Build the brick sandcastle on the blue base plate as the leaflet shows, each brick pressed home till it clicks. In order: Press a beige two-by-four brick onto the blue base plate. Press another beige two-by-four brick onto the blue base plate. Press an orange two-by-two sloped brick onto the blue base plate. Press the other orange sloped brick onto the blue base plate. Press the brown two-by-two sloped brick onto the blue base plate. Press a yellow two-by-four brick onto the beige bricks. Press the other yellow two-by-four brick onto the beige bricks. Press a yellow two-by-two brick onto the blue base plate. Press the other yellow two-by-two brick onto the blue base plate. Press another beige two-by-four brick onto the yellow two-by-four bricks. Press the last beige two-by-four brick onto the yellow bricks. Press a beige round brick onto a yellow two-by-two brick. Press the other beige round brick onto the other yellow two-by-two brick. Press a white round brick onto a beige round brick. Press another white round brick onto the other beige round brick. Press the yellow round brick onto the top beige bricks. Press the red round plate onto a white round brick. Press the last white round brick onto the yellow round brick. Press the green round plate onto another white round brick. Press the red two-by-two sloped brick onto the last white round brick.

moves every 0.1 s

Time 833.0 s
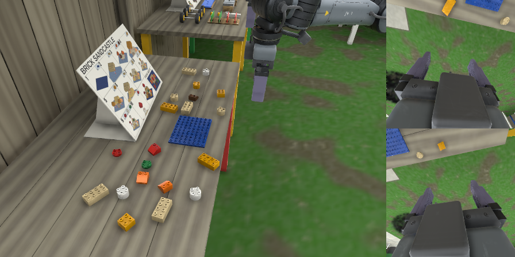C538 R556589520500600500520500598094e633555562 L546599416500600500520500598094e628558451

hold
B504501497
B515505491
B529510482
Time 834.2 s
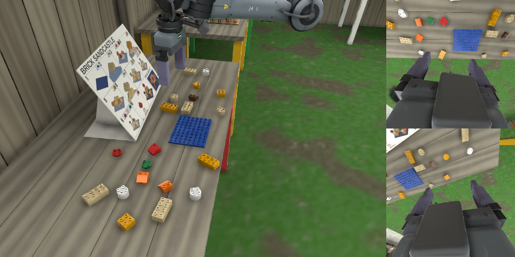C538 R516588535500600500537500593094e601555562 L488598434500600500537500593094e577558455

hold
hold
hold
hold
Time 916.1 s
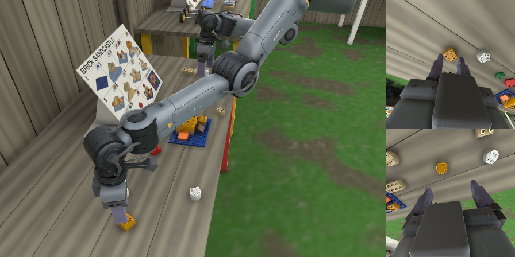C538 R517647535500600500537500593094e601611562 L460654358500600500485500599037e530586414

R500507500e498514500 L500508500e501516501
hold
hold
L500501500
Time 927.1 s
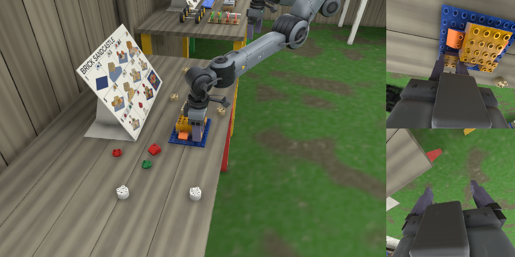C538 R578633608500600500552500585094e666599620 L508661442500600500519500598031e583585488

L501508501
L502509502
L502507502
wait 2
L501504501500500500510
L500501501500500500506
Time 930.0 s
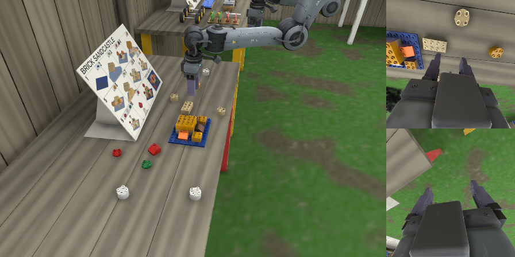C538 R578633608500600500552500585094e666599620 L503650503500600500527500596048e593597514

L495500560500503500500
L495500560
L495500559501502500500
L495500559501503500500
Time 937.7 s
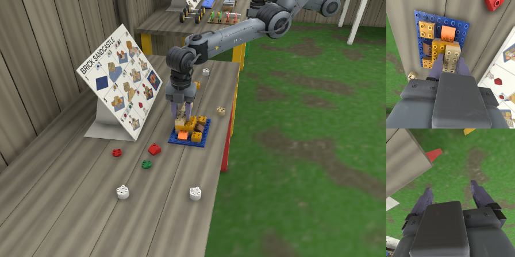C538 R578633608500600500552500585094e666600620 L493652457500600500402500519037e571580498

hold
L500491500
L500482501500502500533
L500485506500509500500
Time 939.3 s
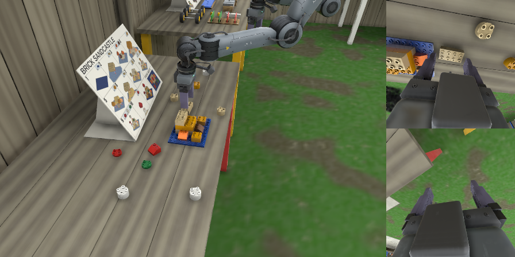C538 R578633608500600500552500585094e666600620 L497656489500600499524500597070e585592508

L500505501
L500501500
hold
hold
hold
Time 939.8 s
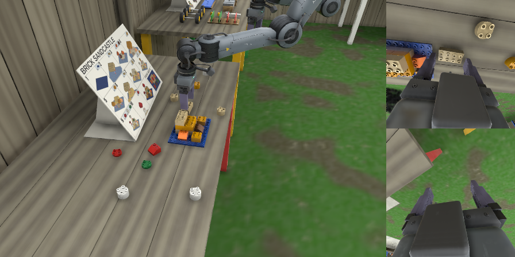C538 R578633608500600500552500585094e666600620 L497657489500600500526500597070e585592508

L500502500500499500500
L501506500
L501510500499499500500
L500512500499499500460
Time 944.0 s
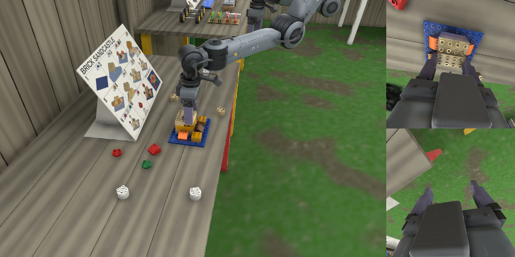C538 R578633608500600500552500585094e666600620 L501650455500600500519500598063e582588495

L501506500
L502508500
L503510501
L503512502
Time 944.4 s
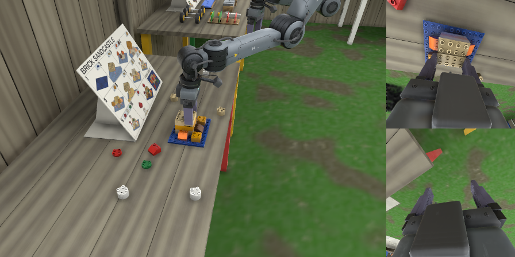C538 R578633608500600500552500585094e666599620 L501650455500600500519500598063e582587495

hold
L503510502
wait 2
L502505501500499500510
L501501500500499500506
L501500500
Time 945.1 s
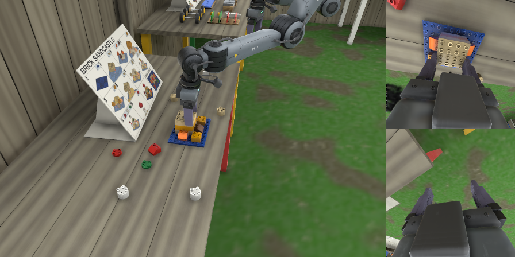C538 R578633608500600500552500585094e666600620 L501651455500600500519500598068e582588494

L500499500
hold
hold
hold
hold
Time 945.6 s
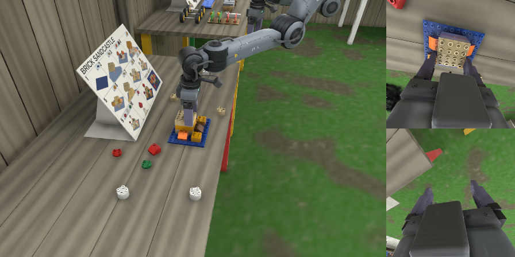C538 R578633608500600500552500585094e666600620 L501651455500600500518500598069e582588494

L500491500
L500484502500499500479
L502487512500496500500
L506493523500491500500
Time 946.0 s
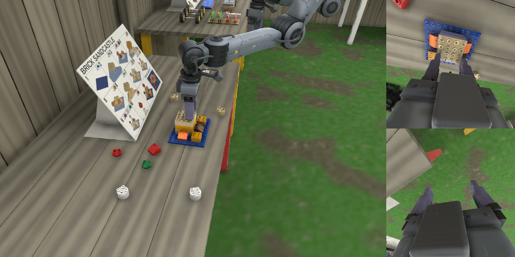C538 R578633607500600500552500585094e666599620 L502646457500600500515500599048e584589497

L514498534500484500500
L521501542500479500500
L529502540500477499500
L536503534500476499500
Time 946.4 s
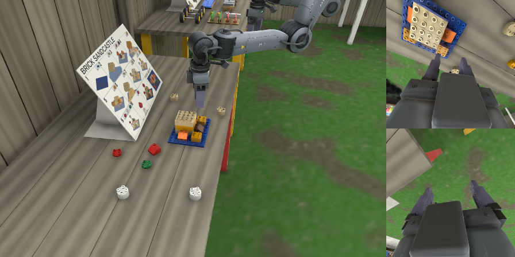C538 R578633608500600500552500585094e665599620 L509645472500600500491500600048e596597506

L541511526500477500500
L542522519501480500500
L534526511501485500500
L521523505500490500500
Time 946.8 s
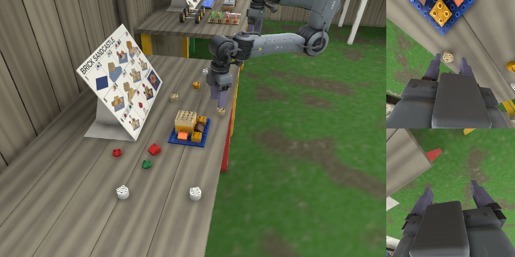C538 R579633608500600500552500585094e665599620 L528653483500600500457500590048e614602513

L509514501
L502506500
hold
hold
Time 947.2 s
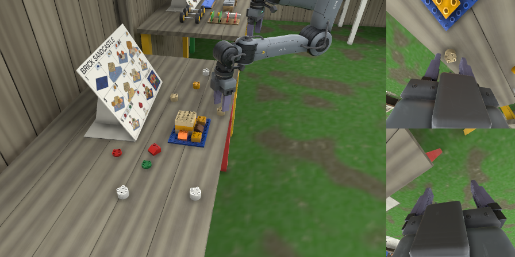C538 R578633608500600500552500585094e666599620 L531657483500600500453500588048e616602514

hold
L500503500
L500506500
L500511500
L500513500500500500460
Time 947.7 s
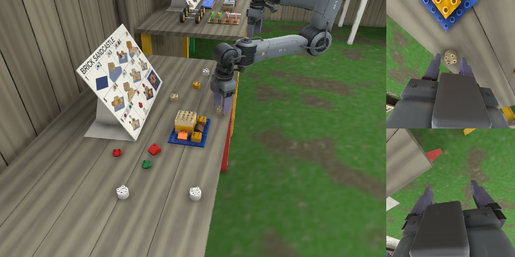C538 R578633608500600500552500585094e666600620 L531659483500600500453500588048e616602514

L500510500500500500460
L500505500500500500460
L500503500500500500460
L500502500500500500469
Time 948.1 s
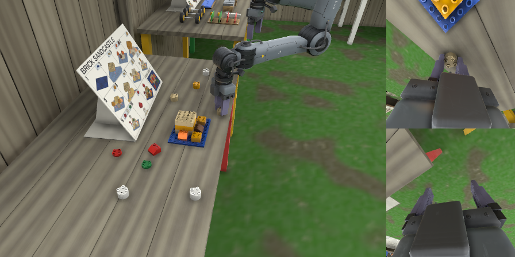C538 R578633608500600500552500585094e666599620 L531663483500600500453500588031e616602514

L500502500
hold
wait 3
L498491498500499500500
L494479495500496500500
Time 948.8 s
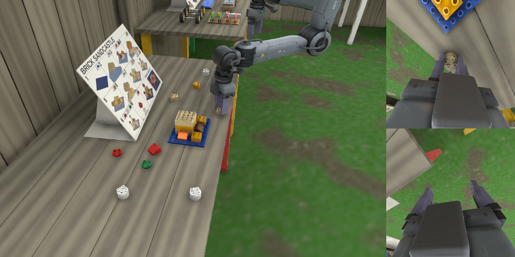C538 R578633608500600500552500585094e666600620 L530662483500600500453500588031e615602514

L483465485500491500500
L473457476500486500500
L466465469500483500500
L464478468500481500500
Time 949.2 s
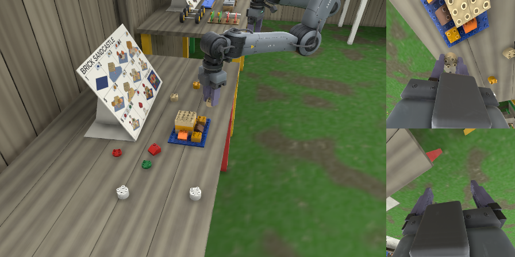C538 R578633608500600500552500585094e666600620 L517645471500600500434500575031e603599507

L472490475500485500500
L483499485500491500500
L493511494
L499520499
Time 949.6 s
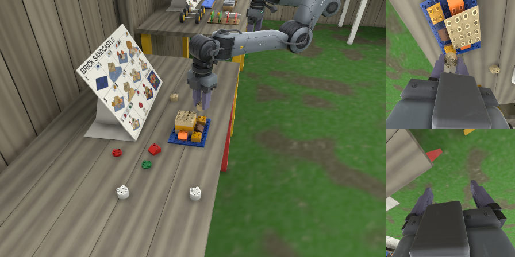C538 R578633608500600500552500585094e666600620 L511646466500600501425500566031e593595502

L501524500499500500500
L500524500
L500515500
L500506500
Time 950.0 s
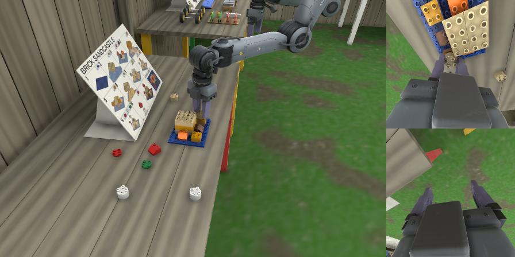C538 R578633608500600500552500585094e666600620 L511654466500600500425500566031e592595503

hold
hold
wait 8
L501501501500499500500
L501502501
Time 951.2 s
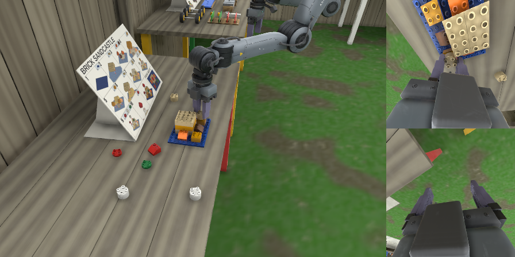C538 R578633608500600500552500585094e666600620 L511655466500600500424500566031e593595504

L501503500
L500505500
L501507501
L501508501
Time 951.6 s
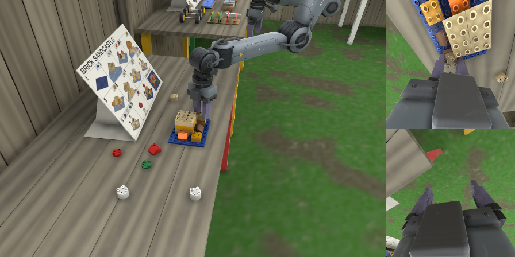C538 R578633608500600500552500585094e666599620 L511656466500600500424500565031e593595504

L502509501
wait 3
L501503501500500500510
L500500501500500500506
hold
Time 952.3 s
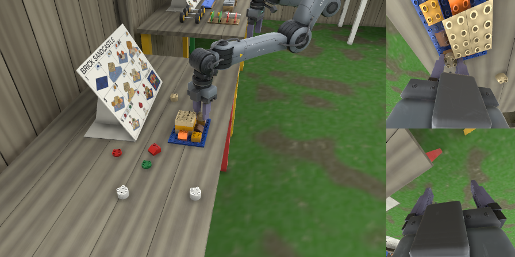C538 R578633608500600500552500585094e666600620 L511657466500600500424500565034e593595504

L500500500
hold
hold
hold
hold
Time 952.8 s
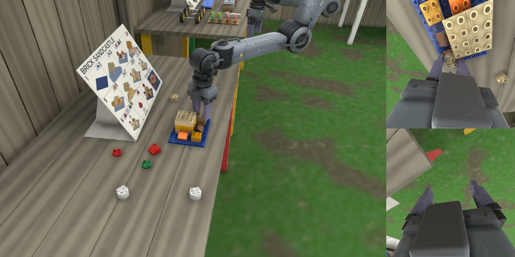C538 R578633608500600500552500585094e666600620 L511657466500600500424500565037e593595504

L500489500
L500478500
L500475499
L499478501500501500511
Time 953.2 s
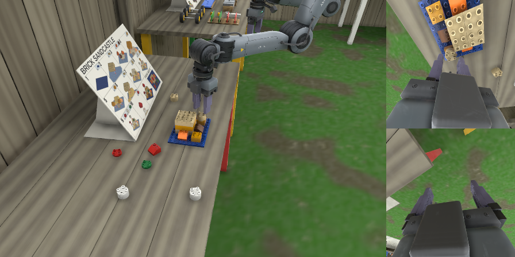C538 R578633608500600500552500585094e666599620 L511649466500600500424500565037e593595503

L495487508500506500500
L489496517501513500500
L479500531501524500500
L470500544500534500500
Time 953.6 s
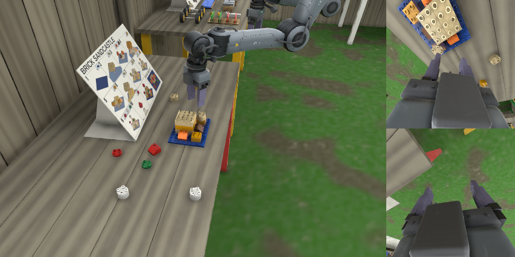C538 R578633608500600500552500585094e666600620 L504646476500600500446500584048e591595505

L465500552500540500500
L463502554500542500500
L465511552500541500500
L468520547500537501500
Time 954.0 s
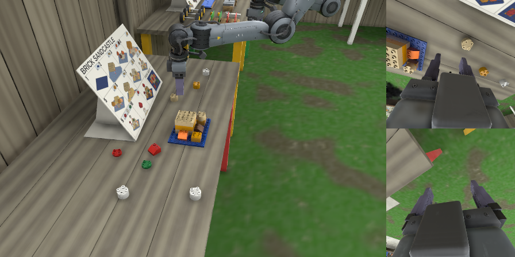C538 R578633608500600500552500585094e666600620 L489649500500600500506500600048e580589510

L476524534501527501500
L486524521501517500500
L494515509500508500500
L498506502
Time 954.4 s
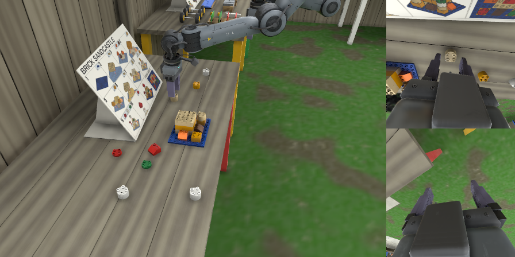C538 R578633608500600500552500585094e666600620 L483657508500600500529500596048e572583512

hold
L500501500
hold
hold
L500503500500505500500
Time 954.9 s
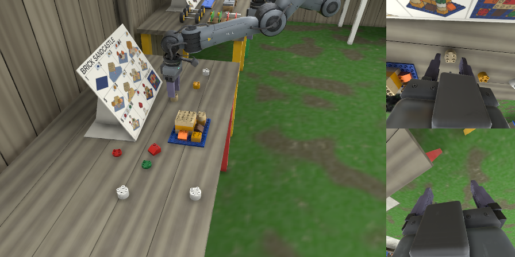C538 R578633608500600500552500585094e666600620 L483657508500600500528500596048e571583512

L500506500500509500500
L500510500
L501513500500501500460
L500511500500500500460
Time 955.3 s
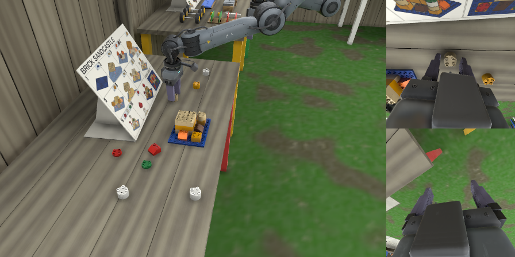C538 R578633608500600500552500585094e666600620 L483662508501600500536500593048e570582512

L500506499500500500460
hold
L500501500500500501468
hold
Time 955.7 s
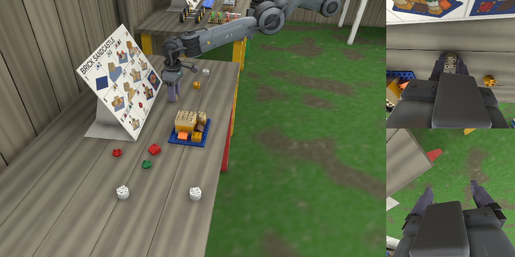C538 R578633608500600500552500585094e666599620 L483663508500600500536500593031e570582512

hold
L501491498
L503478493
L508465478500501499500
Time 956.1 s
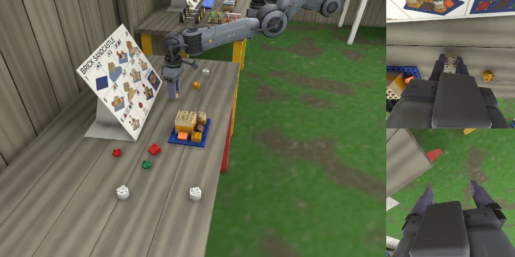C538 R578633608500600500552500585094e666600620 L484656506499600500536500593031e572584511

L513458463500502499500
L517466451
L521480444500501500500
L522491441500502500500
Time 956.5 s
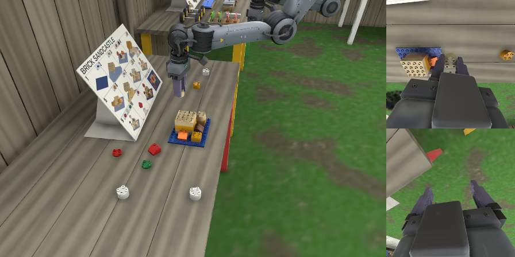C538 R578633608500600500552500585094e666600620 L491644486499600500538500593031e579588506

L522497440500502499500
L521499440500502499500
L520500442
L520501445499502500500
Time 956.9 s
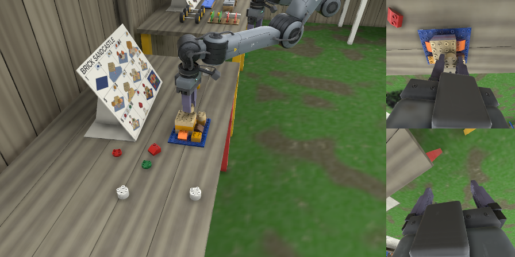C538 R578633608500600500552500585094e666600620 L500643460500600501541499591031e582588496

L518500450
L514500463
L508501477500501500500
L503510490
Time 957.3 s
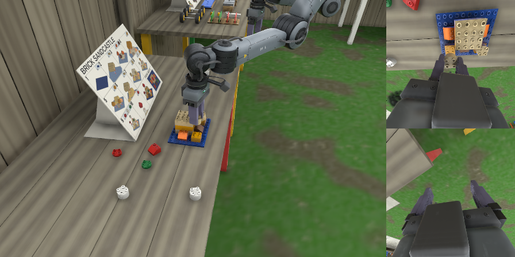C538 R578633608500600500552500585094e666600620 L506644442500600500543500590031e583585488

L501520498
L501524500
L500523500
L499515500
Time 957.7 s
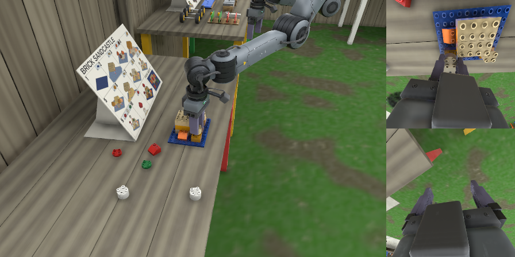C538 R578633608500600500552500585094e666600620 L507654442500600500543500590031e583584486

L499506500
hold
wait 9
L500501501500499500500
L500502501
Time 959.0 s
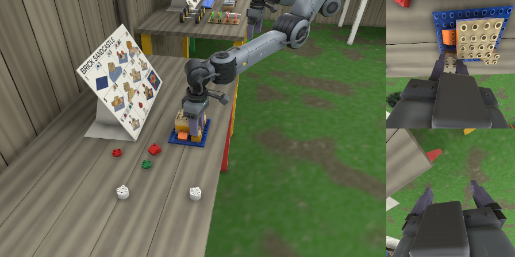C538 R578633608500600500552500585094e666600620 L506655442500600500542500591031e583584486

L500504500
L501505500
L501506500
L502508501
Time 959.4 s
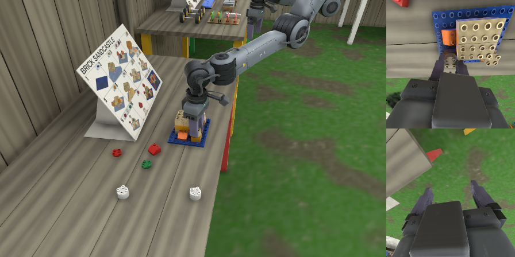C538 R578633608500600500552500585094e666599620 L506656442500600500542500591031e583584485

L502509502
hold
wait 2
L502503501500500500510
L501500500500500500506
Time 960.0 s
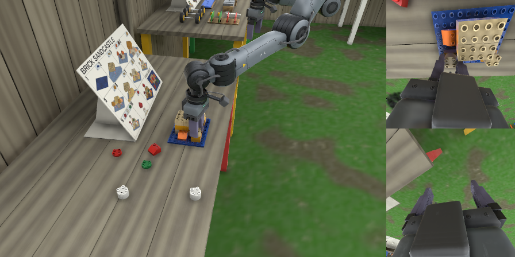C538 R578633608500600500552500585094e666600620 L506657442500600500542500591031e583584485

hold
hold
hold
hold
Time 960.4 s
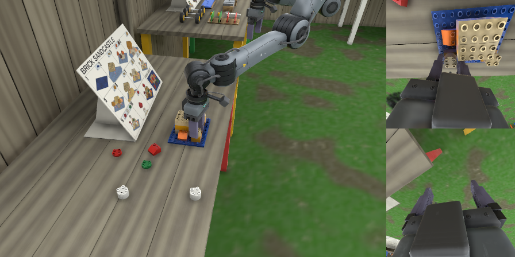C538 R578633608500600500552500585094e666600620 L506657442500600500542500591037e583584485

hold
hold
L500494500
L499487500
L500480500
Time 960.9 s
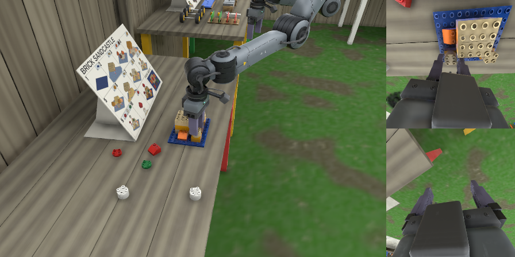C538 R578633608500600500552500585094e666599620 L506653442500600500542500591037e583584486

L500477500
L500480500
L500485500
L500492500
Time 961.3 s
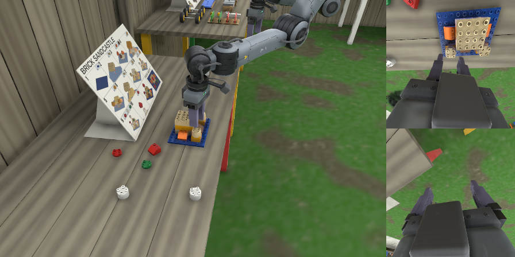C538 R578633608500600500552500585094e666600620 L506645442500600500542500591037e583585488

hold
hold
hold
B502506502
B505516505
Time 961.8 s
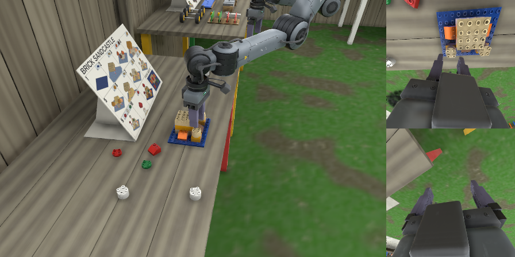C538 R578633608500600500552500585094e665599620 L507645442500600500542500591037e582585487

B508526508
B511536512
B514545515
B516552516
